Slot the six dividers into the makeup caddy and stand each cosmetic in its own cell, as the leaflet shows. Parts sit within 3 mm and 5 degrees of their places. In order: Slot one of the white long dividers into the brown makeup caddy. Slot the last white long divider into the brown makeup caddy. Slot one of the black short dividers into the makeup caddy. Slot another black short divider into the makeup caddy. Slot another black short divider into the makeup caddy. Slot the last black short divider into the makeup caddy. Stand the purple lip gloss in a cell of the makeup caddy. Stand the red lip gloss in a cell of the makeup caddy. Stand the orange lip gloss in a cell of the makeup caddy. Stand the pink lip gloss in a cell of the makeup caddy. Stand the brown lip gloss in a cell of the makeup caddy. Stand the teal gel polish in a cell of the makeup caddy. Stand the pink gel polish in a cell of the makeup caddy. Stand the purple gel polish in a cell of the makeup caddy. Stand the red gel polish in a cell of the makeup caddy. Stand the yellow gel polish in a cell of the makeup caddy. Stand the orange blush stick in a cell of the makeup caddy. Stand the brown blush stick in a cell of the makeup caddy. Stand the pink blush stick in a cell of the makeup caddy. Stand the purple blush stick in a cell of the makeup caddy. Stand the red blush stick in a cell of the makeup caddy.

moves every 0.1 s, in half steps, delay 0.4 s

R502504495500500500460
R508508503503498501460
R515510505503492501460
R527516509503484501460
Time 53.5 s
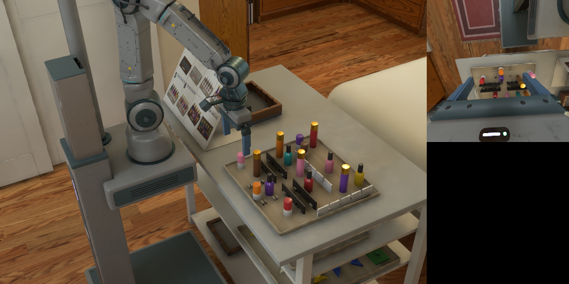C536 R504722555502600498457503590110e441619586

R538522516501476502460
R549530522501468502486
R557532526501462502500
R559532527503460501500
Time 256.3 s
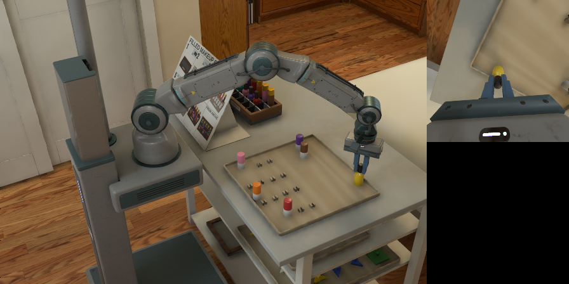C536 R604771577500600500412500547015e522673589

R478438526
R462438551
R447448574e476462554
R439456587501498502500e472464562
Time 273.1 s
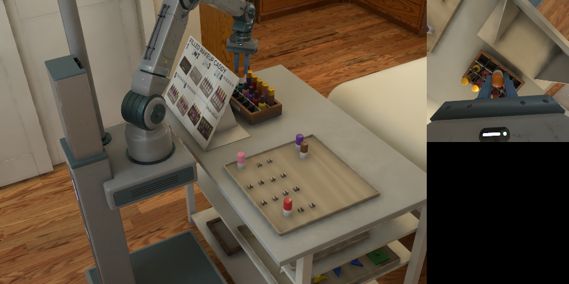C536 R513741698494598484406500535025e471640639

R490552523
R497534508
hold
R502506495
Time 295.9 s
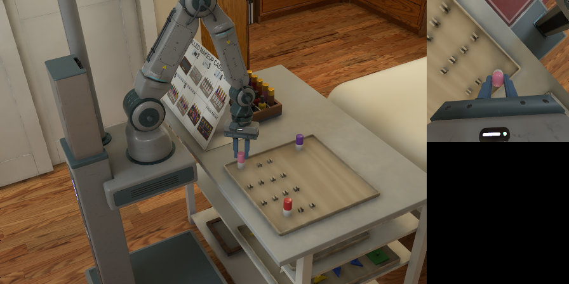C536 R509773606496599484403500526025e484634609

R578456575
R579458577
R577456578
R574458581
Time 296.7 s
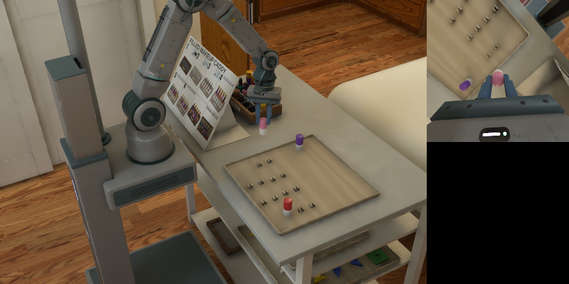C536 R532752628496599484403500526025e478631612

R498484612
R478492611
R459500607
R447506602e474522572
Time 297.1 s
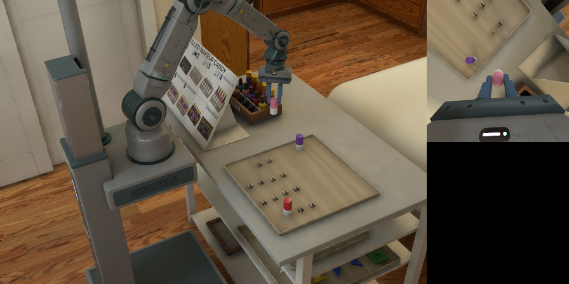C536 R541745649496599484404500527025e482636619

R436510597e468522572
R430514591501500502500
R426518588
R431522582
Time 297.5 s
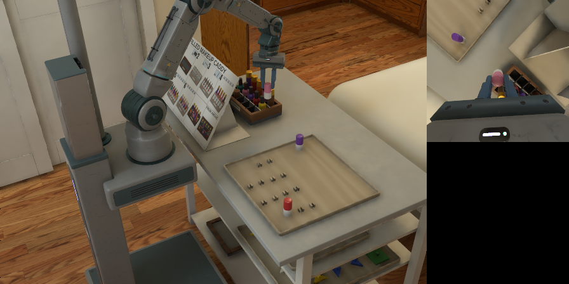C536 R536743672496599484404500527025e481640629

R444534566
R462546547
R483544522
R493532505
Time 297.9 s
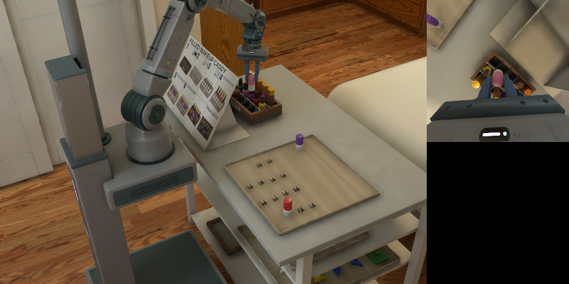C536 R522745691495599484404500527025e476642638

hold
R501506497
hold
hold
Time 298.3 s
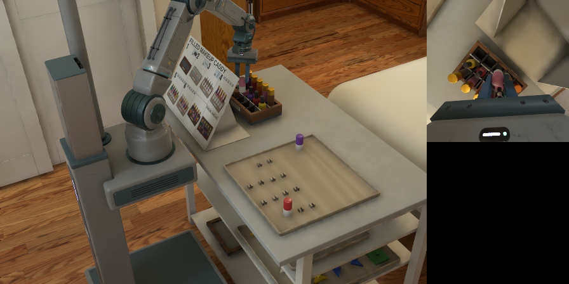C536 R515753700495599484404500526025e475646645

hold
hold
R500500496
hold
R500500496
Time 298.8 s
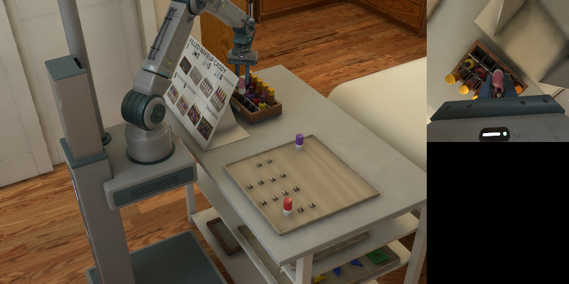C536 R515754700495599484404500527025e475647646

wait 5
R501510497
R499522498
R499542498
R500556500
R501562497
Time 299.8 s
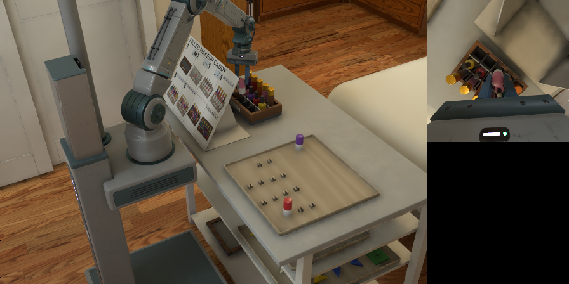C536 R515754700495599484404500527025e475647646

R501556497
R501540497
R501524497
R501510497
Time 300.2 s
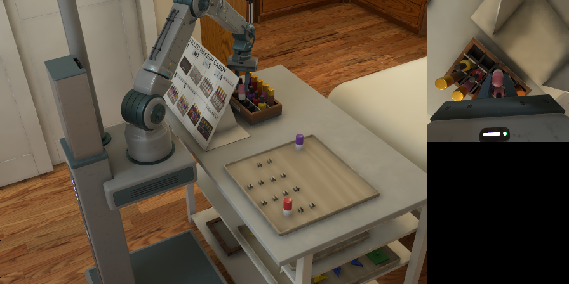C536 R515763700495599484404500527025e477650648

hold
hold
R501510497
R501518497
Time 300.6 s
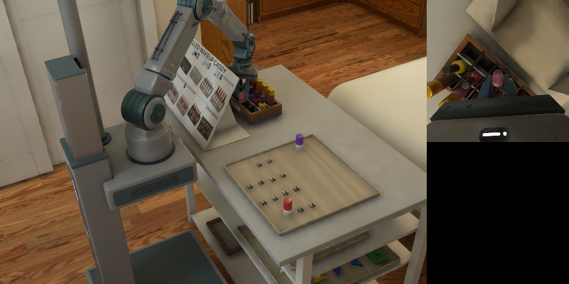C536 R515770700495599484404500527025e479654651

R501520497
R501514497500502500510
R501514497
R501514497500500500500
hold
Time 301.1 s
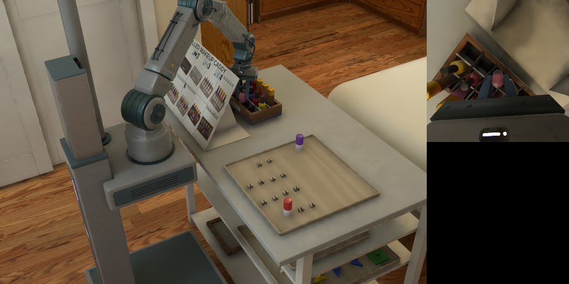C536 R515772700495599484404500526025e480655652

hold
hold
R501506497
R501496497
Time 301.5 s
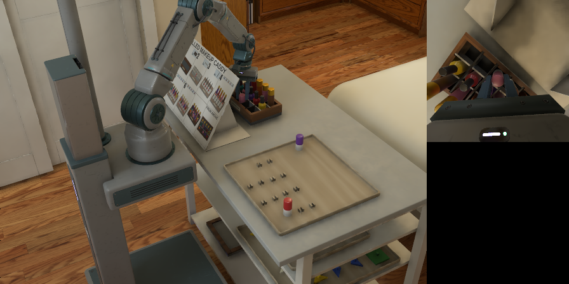C536 R515773700495599484404500527035e480656652

R501480497
R504450494
R508426486
R520420469
R534434449500498500512
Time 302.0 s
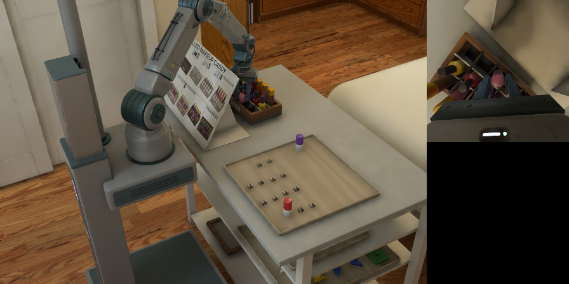C536 R515773700496599484404500527035e480656652

R551464425
R560490411
R564508405
R564514405
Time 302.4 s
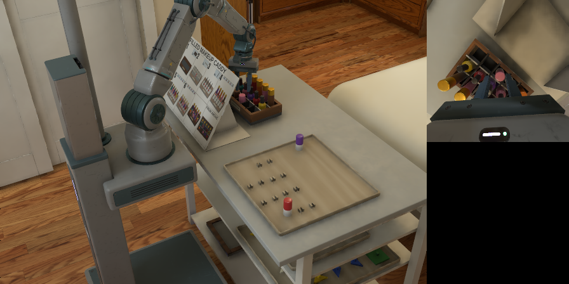C536 R516760698496599484404500527035e477649646

R563516408500498500500
R563516406
R564516405500498500500
R564516405e522510491
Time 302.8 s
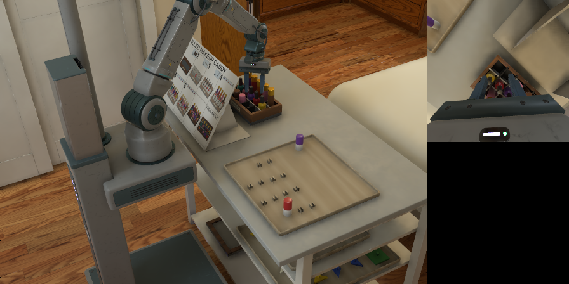C536 R527755681496599484403500526047e481644637

R564518405500498500500e522512491
R563516408e524512489
R564516405500498500500e524514484
R563516408
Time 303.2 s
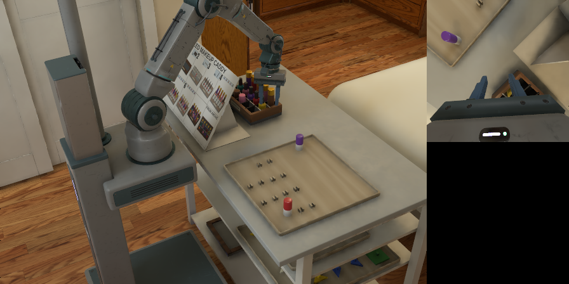C536 R540758662496599484403500525047e488644630

R556516417
R547512433
R532508454
R516504475
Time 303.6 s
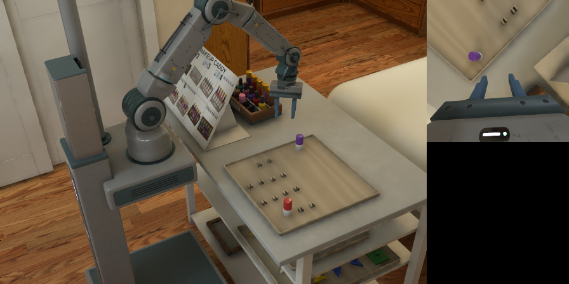C536 R552761643496599484403500524047e495647623

R505500490
hold
hold
hold
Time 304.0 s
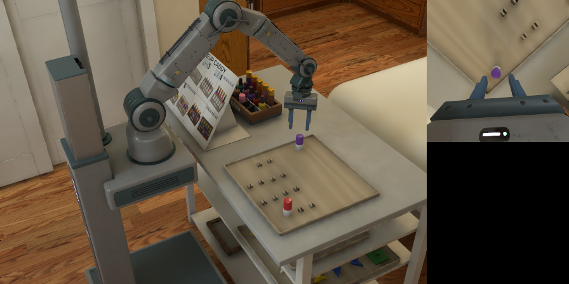C536 R562764629495599484403499524047e501650617

hold
hold
R485494506
R490498502
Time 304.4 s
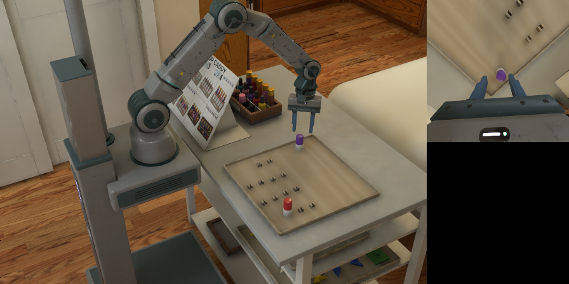C536 R565764627495599484403499524047e500649617

R493500498
R495500498
R495500498
R497500499
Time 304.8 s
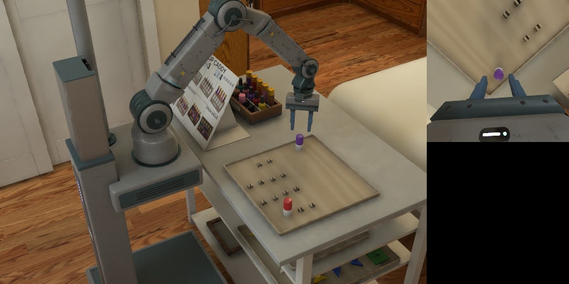C536 R563763628496599483403500524047e497647618

hold
hold
R497502497
hold
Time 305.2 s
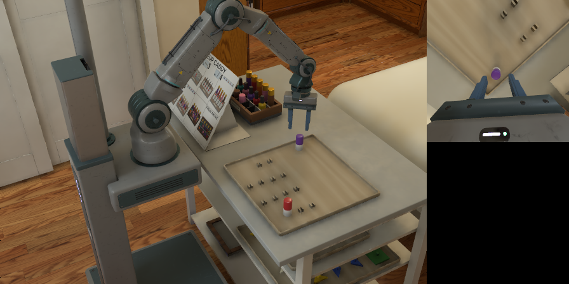C536 R561763629496599483403500524047e497646618

hold
hold
hold
hold
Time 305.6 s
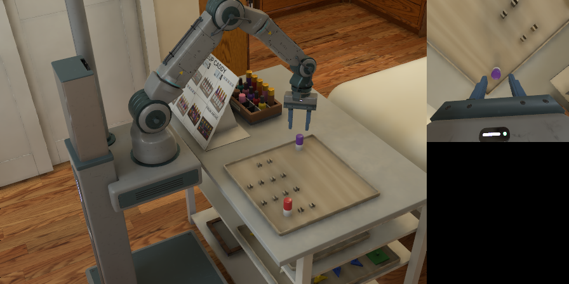C536 R561763629496599484403500524047e497646618

hold
R502502495
R506504493
R507504491
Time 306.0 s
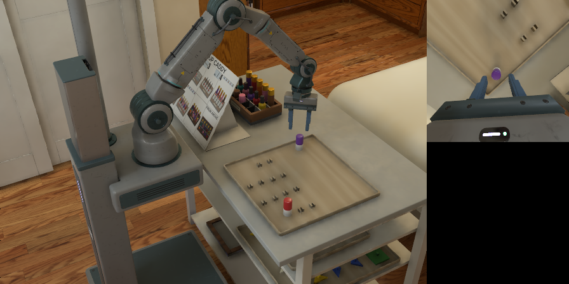C536 R561763629496599484403500524047e496646618

R504504494
R500502496
hold
hold
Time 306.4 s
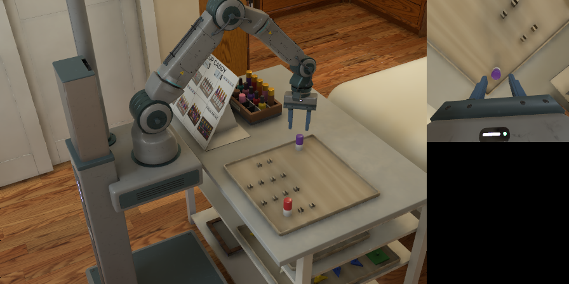C536 R561763629496599483403500524047e496646618

R499514498500498500500
R501528497
R501546497
R501552497
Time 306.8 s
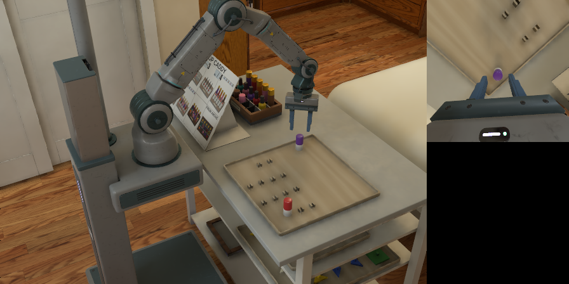C536 R562763628496599484403500524047e497646618

R500546496
R499528496
R497512499
R497504499
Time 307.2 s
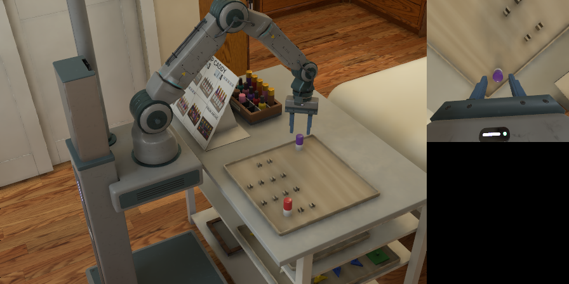C536 R563768628496599483403500523047e499649619

hold
R499500496502500499460
R497500497502500499460
R497502499500500500471
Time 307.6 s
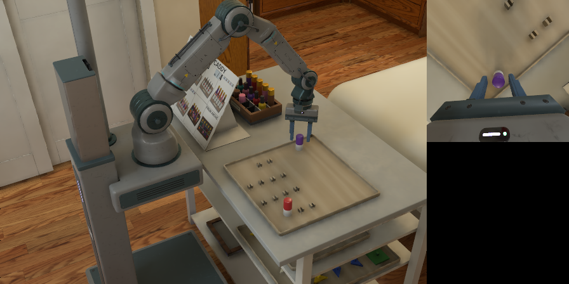C536 R563775628496599483403500523047e502652620

hold
hold
hold
hold
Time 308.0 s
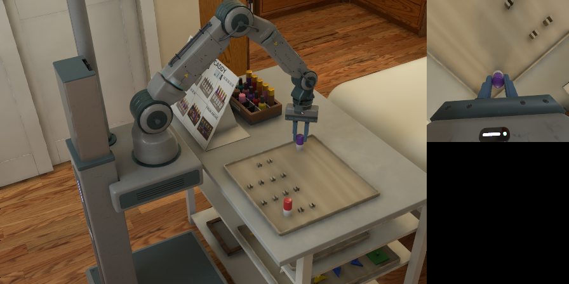C536 R563775628496599484403500523025e502652619

hold
R499490496
R497474499
R489452504
R476436516
R453434533
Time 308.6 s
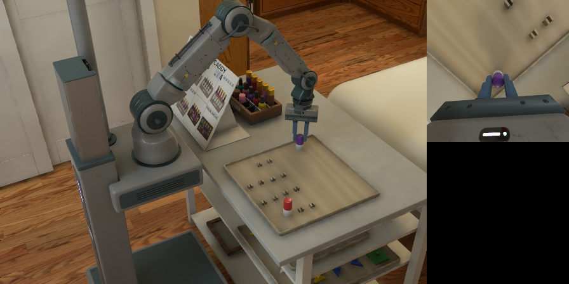C536 R563775628496599484403500523025e502652620

R433440549
R422448560
R422452566
R424458571500502500500
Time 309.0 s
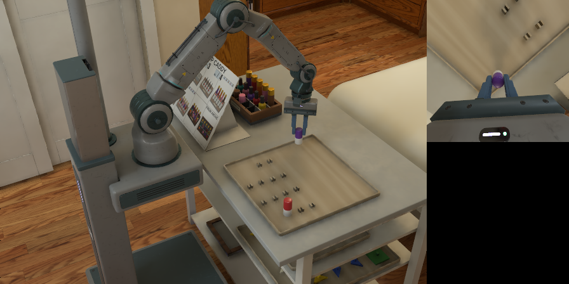C536 R561766629496599484403500523025e497647619

R428466576
R432478581
R438488585
R446498589
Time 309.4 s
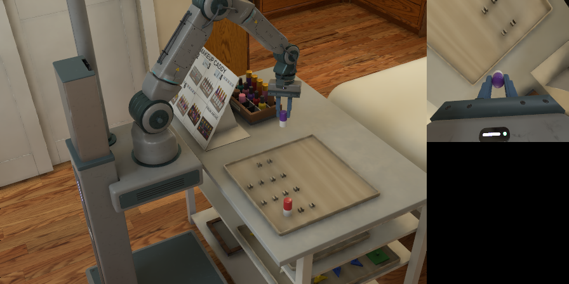C536 R547755642496599484403500523025e485638621

R454508588
R463518589
R473528585501502504500
R478528577e492542576
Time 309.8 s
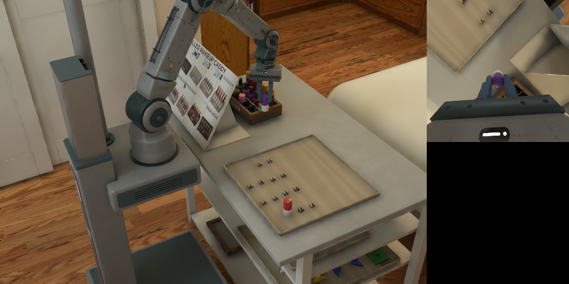C536 R532749660497599483403501524025e477636625

R473524570
R478516549
R488510526
R500504506
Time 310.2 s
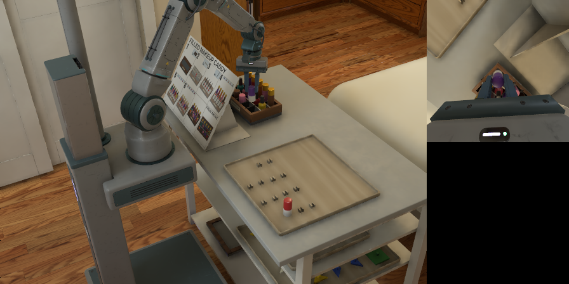C536 R523752679496598483403500524025e477640634

hold
hold
hold
hold
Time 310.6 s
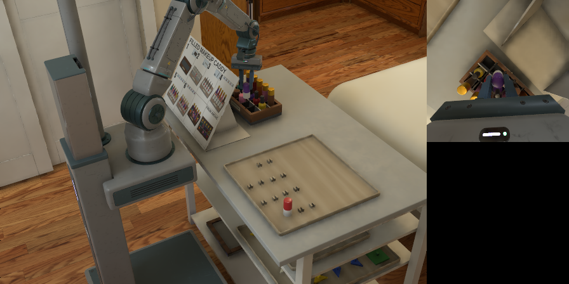C536 R519755691496598483403500524025e477645641

hold
R503502497
R505504496
R507504495
hold
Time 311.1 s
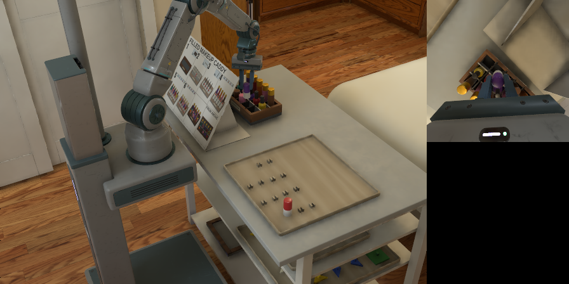C536 R519755691496599484403500524025e477645641

hold
hold
hold
hold
hold
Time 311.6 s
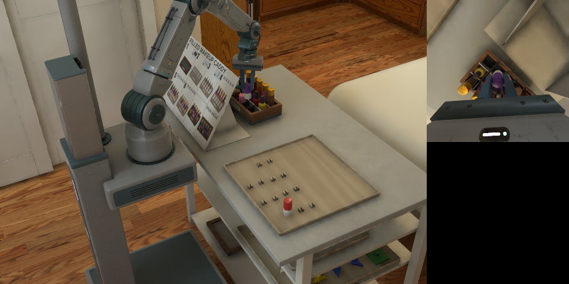C536 R520755690496599484403500524025e478645641

R500510496
R500520496503500501500
R500540496
R500554496503500501500
R499560496
R501552497
R501536497
R501522497
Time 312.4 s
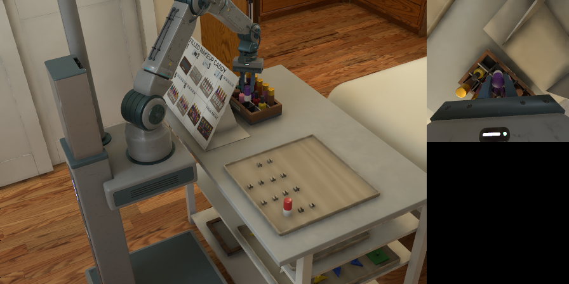C536 R520759690495599485403499524025e479646642

hold
hold
hold
R499506498
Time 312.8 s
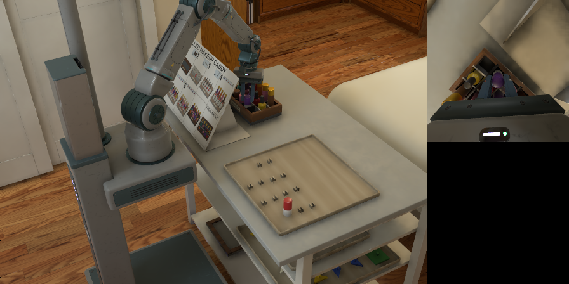C536 R520769690495599485403499524025e482651645

R499512498
R499516498
R499512498501500502510
R501508497
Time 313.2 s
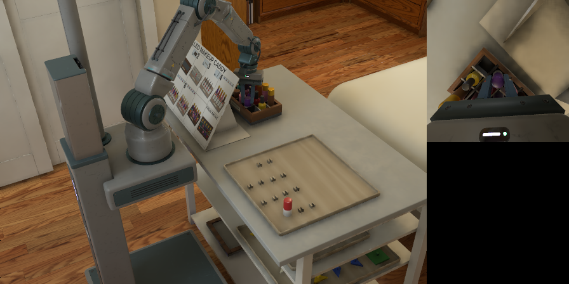C536 R520770690495599485403499524025e482651646

R501506497
hold
R501500497
R501490497
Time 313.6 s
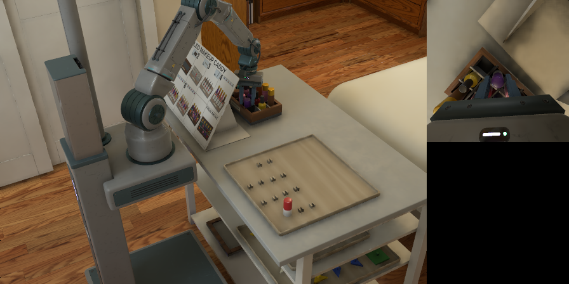C536 R519773690495599485403498524035e483652646

R500472496
R503444490
R510422481502500499500
R525420458
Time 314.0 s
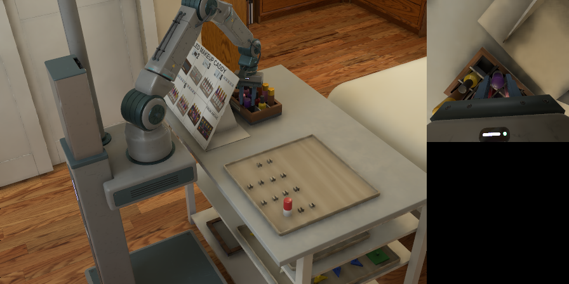C536 R519773690495599485403498524035e483653646

R538432432502500499512
R549454411502498499500
R554472400504498499500
R555484396
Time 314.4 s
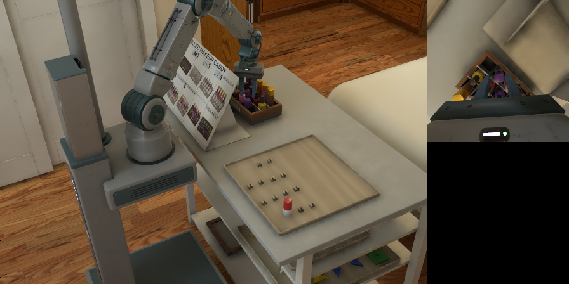C536 R520760688495599486403499524035e480647642

R551488393504500500500
R549490392
R548492390504500499500
R543496387
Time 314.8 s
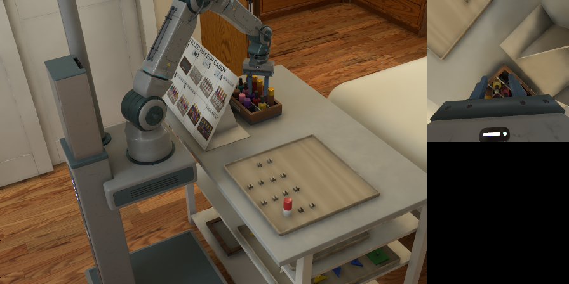C536 R530751670496599488403499523047e480639630

R538498387504500499500
R534500387
R531504385502498499500
R527506385502498499500
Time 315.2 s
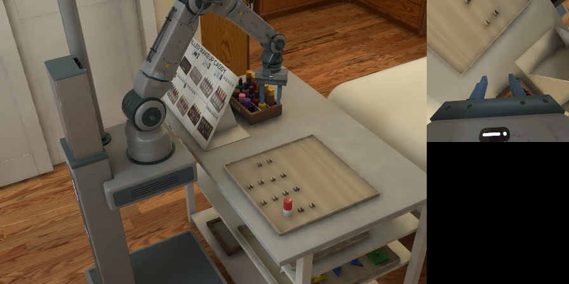C536 R539749648497599490403499523047e482636619

R522508383504500499500
R517512382504500499500e493492477
R515516383504500499500
R512518384
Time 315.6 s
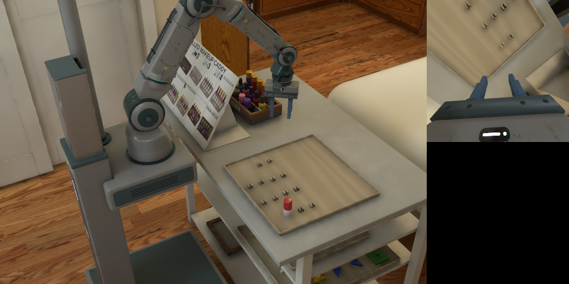C536 R545749625497600492403499522047e484634608

R507520382502500499500
R500524382504498499500
R497526386
R491528386504500499500
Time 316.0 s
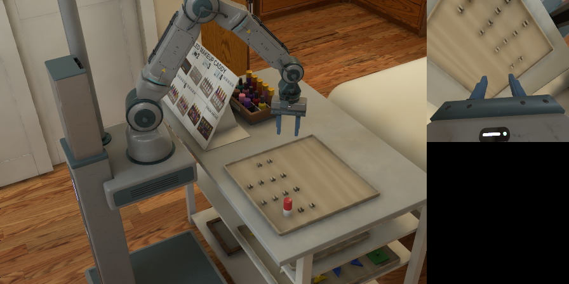C536 R548751602498600495403499522047e487634599

R487528387
R481528387502500499500
R478528393501498497500
R475524405503498497500
